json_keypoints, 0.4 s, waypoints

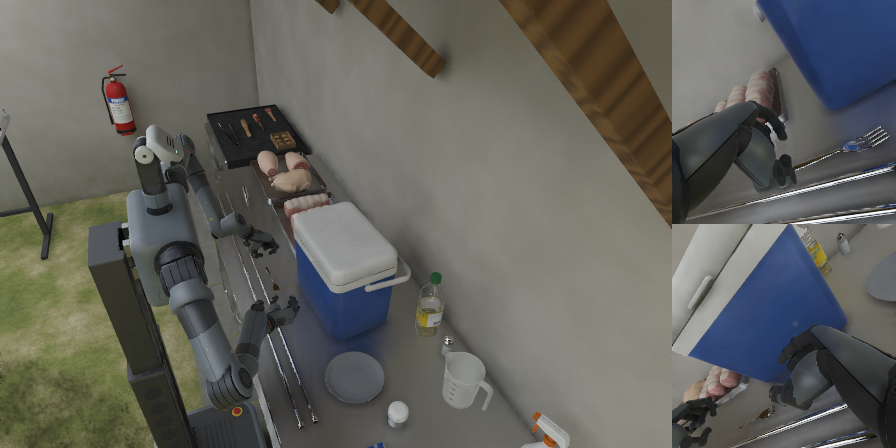R 375 -20 142, 23 95 -22, 92 -29 -27, 35, tips 17 21 123, 26 73 124, 6 73 125, -15 73 121. L 386 273 112, 0 -1 -100, -98 -22 0, 11, tips 18 -27 108, 26 -65 109, 6 -44 75, -13 -40 67. Camera 101 -1167 1363, 30 74 -60, 93 -37 1
{"right": {"points": [347.2, -133.9, 168.1, 349.2, -12.2, 149.2, 400.1, -28.0, 134.0], "thumb": [17.0, 20.7, 123.4], "index": [25.9, 72.5, 124.5], "middle": [5.6, 72.7, 124.9], "ring": [-14.9, 73.2, 121.2]}, "left": {"points": [385.5, 273.3, 232.5, 370.2, 269.2, 112.5, 400.9, 276.0, 112.4], "thumb": [17.6, -26.8, 107.7], "index": [25.6, -65.4, 108.8], "middle": [5.6, -44.1, 74.9], "ring": [-13.1, -40.1, 67.2]}}

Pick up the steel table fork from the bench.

{"right": {"points": [347.2, -133.6, 168.4, 349.1, -11.9, 149.4, 400.0, -27.7, 134.2], "thumb": [17.0, 20.5, 123.4], "index": [25.8, 72.5, 124.4], "ring": [-15.4, 73.7, 121.2]}, "left": {"points": [396.3, 233.1, 135.6, 381.4, 225.3, 15.7, 410.0, 238.6, 15.4], "thumb": [17.4, -26.8, 107.6], "index": [25.6, -66.4, 109.2], "middle": [5.6, -44.2, 74.9], "ring": [-13.1, -40.4, 67.6]}}
